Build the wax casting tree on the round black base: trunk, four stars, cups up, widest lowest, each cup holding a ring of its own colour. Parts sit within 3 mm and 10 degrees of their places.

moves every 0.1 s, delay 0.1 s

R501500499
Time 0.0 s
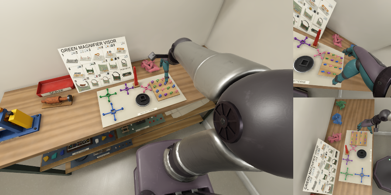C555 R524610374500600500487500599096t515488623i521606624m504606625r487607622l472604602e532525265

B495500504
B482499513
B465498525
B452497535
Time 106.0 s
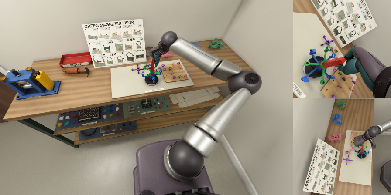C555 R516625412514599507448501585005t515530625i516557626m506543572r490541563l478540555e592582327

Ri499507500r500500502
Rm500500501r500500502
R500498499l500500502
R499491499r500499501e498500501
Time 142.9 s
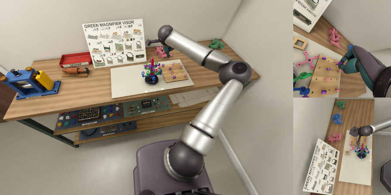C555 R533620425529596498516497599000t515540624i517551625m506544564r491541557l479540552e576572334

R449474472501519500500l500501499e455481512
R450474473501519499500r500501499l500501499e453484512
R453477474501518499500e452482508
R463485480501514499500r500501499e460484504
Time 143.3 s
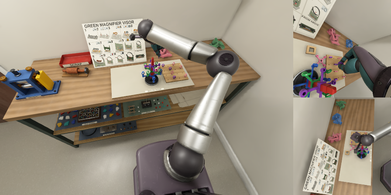C555 R516611416528596493538496592000t515540624i517551625m506545563r490542556l478542551e561565338

R476494486500509499500e472488501
R489499492500505500500e485494501
R496500496
hold
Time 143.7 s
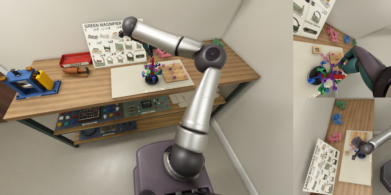C555 R508609411528596490548495588000t515540624i517551625m506545563r490543556l478542551e554562338

hold
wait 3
R502500500
hold
hold
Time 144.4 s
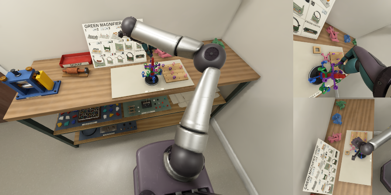C555 R508609411528596490548495588000t515540624i517551625m506545563r490543556l478542551e554562338

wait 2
R501501499
R501502499501500501500
R501504499502500501500
R501505499
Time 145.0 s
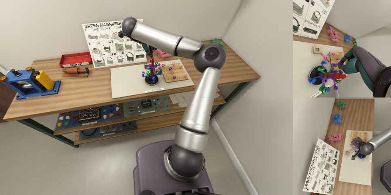C555 R508610411527596491548495588000t515540624i517551625m506545563r490543556l478542551e555562338

R501505498502500501500
R501504499
R501503499
R501503499
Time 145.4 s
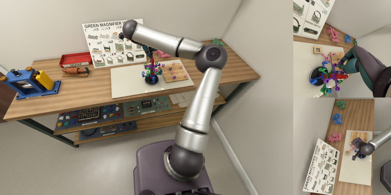C555 R508612411526596493548494587000t515540624i517551625m506545563r490543556l478542551e556563338

R501503499
R501503499
R501503499
R500504499
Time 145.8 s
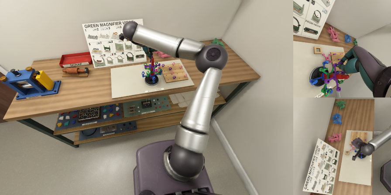C555 R508613411526596493548494587000t515540624i517551625m506545563r490543556l478542551e556563338

R500504499
R500503499
hold
hold
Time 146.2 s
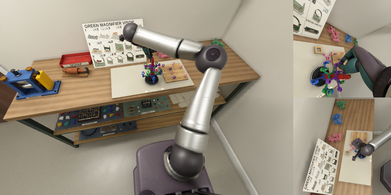C555 R508614411526596493548494587000t515540624i517551625m506545563r490543556l478542551e556563338

hold
Rt501506498i501496498m500500502r500499502l500499501
Rt500501500i500500499m500499505r500499504l500499503
Rt500493500i499508500m500499504r500497505l501498506
Rt500488500i498513500m500499506r500499506
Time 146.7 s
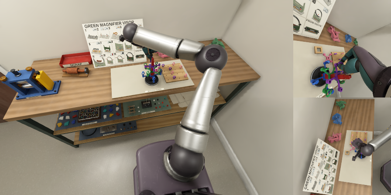C555 R508614411526596493548494587000t515540624i517553625m506544566r490541559l478541553e556563338

Rm500501504l500500502
Rm500501504r500501503l500500502
Rm500500502r500500502l500499502
Rm500500502r500500502l501499503
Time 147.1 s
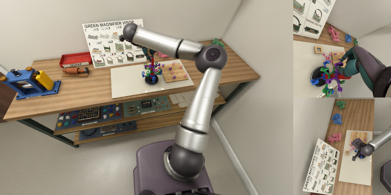C555 R508614411526596493548494587011t515529624i515565625m507545572r490541564l478540557e556563338

R501498499r500500502
R500490499m500500502
R499481499e496497498
R500473499500499500500e497494496
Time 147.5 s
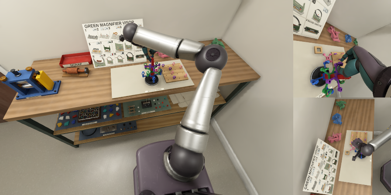C555 R508613411526596493548494587011t515528624i515565625m507544574r490541566l479539559e555562337

R504472498500497500500e501493494
R516476495499492500500e517490487
R529486492499486500500e534491480
R541501489498482500500e550495474
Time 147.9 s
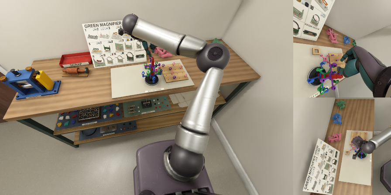C555 R510604411527596493544494590011t515528624i515565625m507544574r490541566l479539559e560559334

R546515489498480500500e557502472
R545526489498479500500e557509472
R543533489498478500500e556515473
R541538488498478500500e554520472
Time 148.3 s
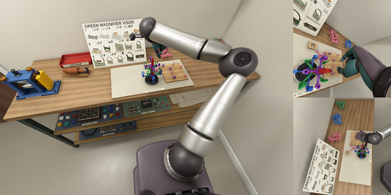C555 R525609408528596498521496598011t515528624i515565625m507544574r490541566l479539559e578561324

R542542488498478501500e553525472
R542546488498479501500e551530471
R542546489498480501500e547533471
R535544490499483500500e538532476
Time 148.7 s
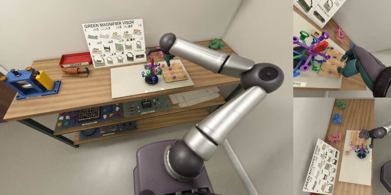C555 R539624404528596502496499600011t515528624i515565625m507544574r490541566l479539559e596570314

R527539493499486500500
R516533495
R508527497
R502517498500499500500
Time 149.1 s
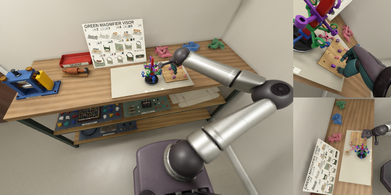C555 R547637402527596505481500598011t515528624i515565625m507544574r490541566l479539559e603578310

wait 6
R499499499
hold
hold
R500506500
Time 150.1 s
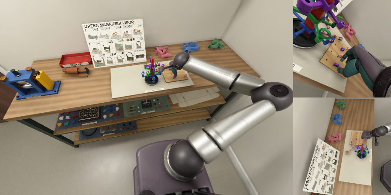C555 R548641402527596505480500598011t515528624i515565625m507544574r490541566l479539559e604579310

R501513500e503509503
R502518500e504512503
R502518500
R501512499
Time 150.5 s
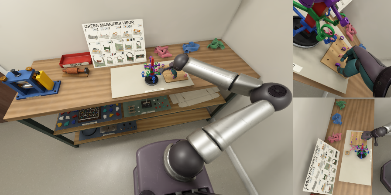C555 R548645402527596505480500598011t515528624i515565625m507544574r490541566l479539559e604582311

R500506499
hold
Rt500504500i501496500
hold
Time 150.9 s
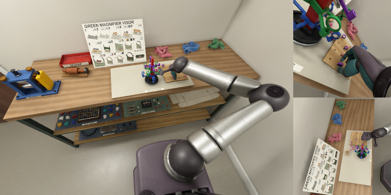C555 R548647403527596505480500598011t515528624i515565625m507544574r490541566l479539559e605582311

Ri500496500
Rt500503500i500496500
Ri500496500
Rt500503500i501496500
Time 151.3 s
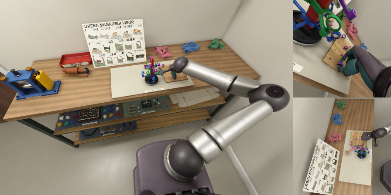C555 R548647403527596505480500598004t515533624i516560625m507544574r490541566l479539559e605582311

Rt500503500i501496500
Ri501496500
Rt500503500i500496500
Rt500503500i500496500
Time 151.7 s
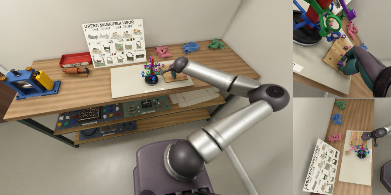C555 R548647403527596505480500598000t515536624i517555625m507544574r490541566l479539559e605582311

Rt499503501i500496500
Rt499503501
Rt500501500
Rt501505498i501494498m500499499r500500499l500500499
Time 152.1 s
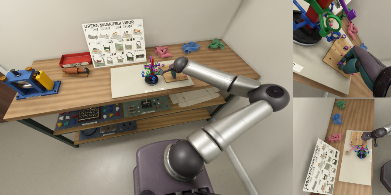C555 R548647403527596505480500598000t515538625i516553626m507544574r490541566l479539559e605582311

R500498499t502509496i502491496m500500497r500500497l500500497
R499489499l501500497
R498479498t501510497i501492497m500500497r500500497
R494469496t501508498i501491498m500500497r500500497l501501497e496486496
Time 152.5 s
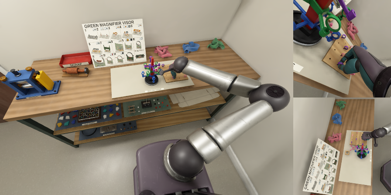C555 R548646402527596505480500598000t515540624i517551625m507544572r490540563l479539557e604581310

R487464493m500500497e494484497
R477460488501500500500m500500497r500500497l500500498e490480499
R467456484i501493498m500500497r500500497l500500498e486476501
R460454481m500500497l500500498e482473503
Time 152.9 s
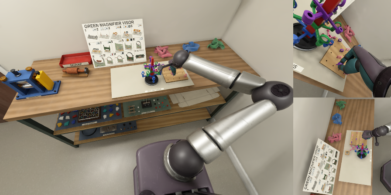C555 R543634400527596506480499598000t515538625i517549625m507544568r490540560l479539554e601574310

R458453480501500500500m500500497r500501497l500501498e480472503
R457454481501500500500t501511496i501492497m500500497e477472504
R456455482502500500500t501510497l500501499e475473506
R454457485m500501498r499501499l500501499e472475510
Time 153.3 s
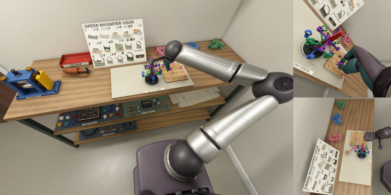C555 R529618394527596507480498598000t515539624i517550625m507544564r490541557l479540552e594565311

R451459490502500500500i501491497e468476514
R447467500r499501499l500501500e461480522
R446477510r500501499e457485528
R450491517501500500500e458493531
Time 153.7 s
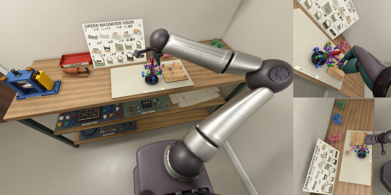C555 R513605392527596509480496598000t514538625i517550625m507545563r490542556l478542551e582557318

R458502519e464500529
R472512514r500501500e476504522
R485517508e488506514
R495513503e497505507
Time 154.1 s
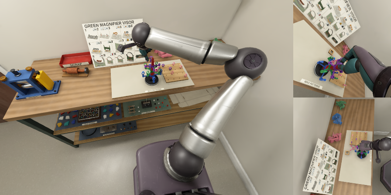C555 R499606398527596510480496598000t514538625i517550625m507545562r490543556l478542551e572558326

hold
R501502499501500500500
hold
R501500499
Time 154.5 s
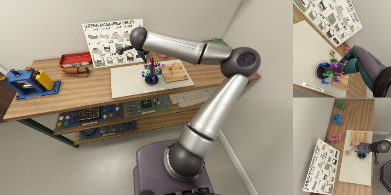C555 R498609399527596510480495598000t514538625i517550625m507545562r490543556l478542551e572558326

hold
R501500500499500501500
R501502500497500502500
R501503500495500503500
R501504500495500504500
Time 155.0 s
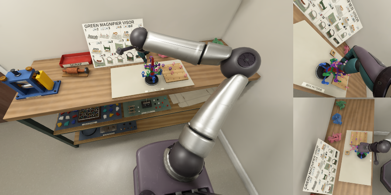C555 R499609399526596509480496598000t514538625i517550625m507545562r490543556l478542551e572559327

R501503500495500504500
R502503500496500504500
R501503500
R501503500
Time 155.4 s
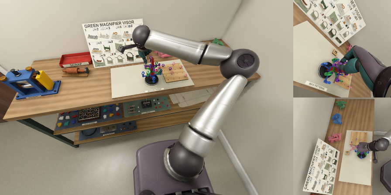C555 R499611399522598503480501598000t514538625i517550625m507545562r490543556l478542551e574561328

R500503499
R500503499
R500503499
R501503499
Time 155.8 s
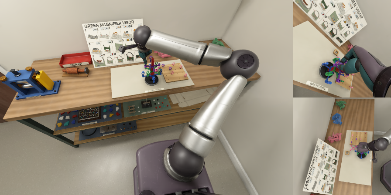C555 R499612399521598503480501598000t514538625i517550625m507545562r490543556l478542551e574562328

R501503499
R501503499
R500503499
R500503499
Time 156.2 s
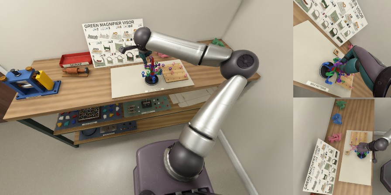C555 R499613399521598503480501598000t514538625i517549625m507545562r490543556l478542551e574562328

hold
hold
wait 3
R501499498
hold
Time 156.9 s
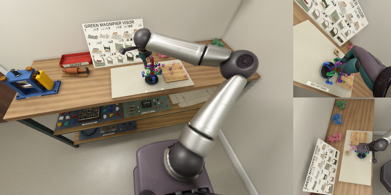C555 R499614399521598503480501598000t514538625i517550625m507545562r490543556l478542551e574562328

hold
R501500499
hold
hold
Rt501505499i501496499
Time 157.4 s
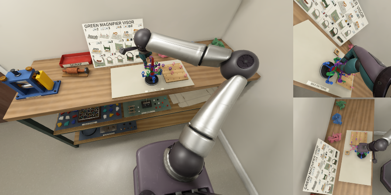C555 R499614399521598503480501598000t514538625i517550625m507545562r490543556l478542551e574562328

Rt500499500i500499500
Rt500498500i500502501
Rt500497499i499504500
Rt500491499i498513500m500499503r500499502l500499501
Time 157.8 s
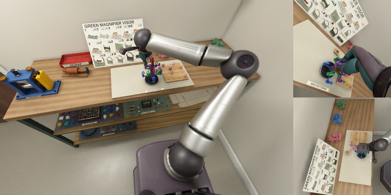C555 R499614399521598503480501598000t514535625i517551625m507545562r490543556l478542551e574562328

Rt501487499i498520500m500498507r500500504l500500503
Rt501493500i498517500m500498507r500499504l501498505
Rt500499500i499505499m500500504l500499503
Rt500503500m500500502r500497504l501498504
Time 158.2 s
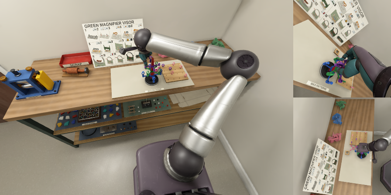C555 R499614399521598503480501598015t515526624i515569626m507543570r490542560l478540555e574562328

Rm500500502r500498505
R500494499i500498500l501499503
R499485499m499500502e498499501
R498475499m499500502r500500501l500500501
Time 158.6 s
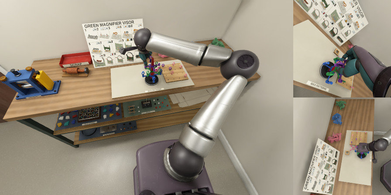C555 R499613399521598503480501598011t515528624i515566625m507543571r490540565l479539559e574562328

R498468498m500500502
R504466501m500501502
R515468507e503496494
R529479515500500501500e512504495
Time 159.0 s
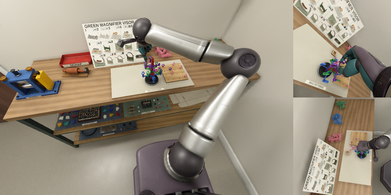C555 R500602400521598503480501598011t515528624i515565625m506543574r490540566l479539559e573559326

R541494522499500502500e521512496
R548510526500500502500e527518496
R549523527500500503500e529522496
R547533525e528525497
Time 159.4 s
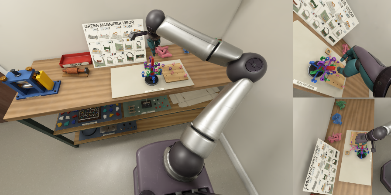C555 R514603408519598502480501598011t515528624i515565625m506543574r490540566l479539559e581564325

R545539524500500502500e526527498
R543542523501500502500e525529499
R542543522501501502500e523529499
R541543522501501502500e521530500
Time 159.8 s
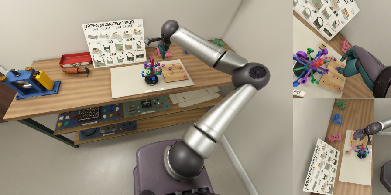C555 R529617416516599502480501598011t515528624i515565625m506543574r490540566l479539559e590573324

R540543522500500502500e518530500
R536542520500500502500e515528501
R529539516e513526500
R520535510e509521501
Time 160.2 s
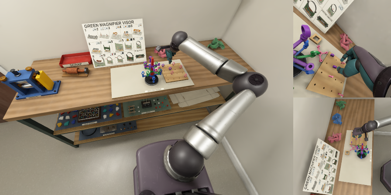C555 R541632423514599502481501598011t515528624i515565625m506543574r490540566l479539559e595583324

R511529505e507518501
R505521501e504511501
hold
hold
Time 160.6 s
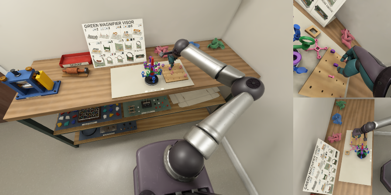C555 R544640425514599502481500598011t515528624i515565625m506543574r490540566l479539559e597588324

R499500499
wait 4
R499499499
hold
hold
R499506499
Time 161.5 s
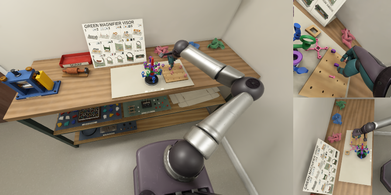C555 R544640425514599502481500598011t515528624i515565625m506543574r490540566l479539559e597588325

R500514499
R500519499500499501500
R500518500
R500512499
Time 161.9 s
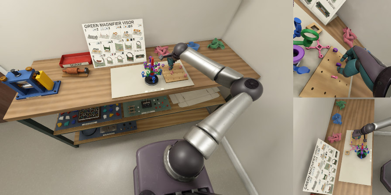C555 R544646425513599503480500598011t515528624i515565625m506543574r490540566l479539559e597590325

hold
hold
Rt500504500i500496500
hold
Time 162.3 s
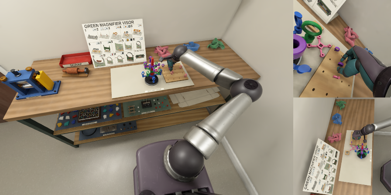C555 R544647425513599503480500598010t515529624i515565625m506543574r490540566l479539559e598590325

Rt500504500i501495500
Rt500503500i501495500
Rt500503500i501495500
Rt500503500i500495500
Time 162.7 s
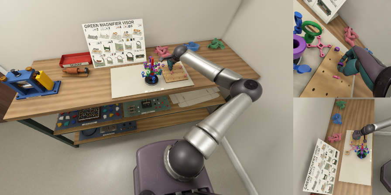C555 R544647425513599503480500598002t515534624i516558625m506544574r490540566l479539559e598590325

Rt500503500i500495500
Rt500504500i500495500
Rt500504500i501495500
Rt500504500
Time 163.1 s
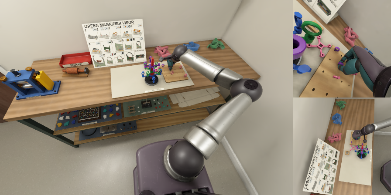C555 R544647425513599503480500598000t515538624i516553626m506544574r490540566l479539559e597590325

R500498499t500504500
R499490499t500503499i500495499
R498481496501501500500t500506498i501491497m500500497r500500498l500501498e499493498
R493472487501506499500t501507497r500500497l501500497e497482495
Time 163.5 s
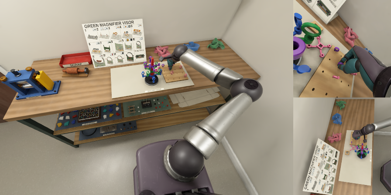C555 R544645425513599503480500598000t515537625i517550625m506544573r490540565l479539559e597589325

R488468476501513499500t501511497i501492497m500500497r500500497l501501497e495474493
R482464468501518499500m500500497r500500497l501501498
R480463463501521500500m500500497r500500497l500500498
R479462461500522499500m500500497r500500497l500500498
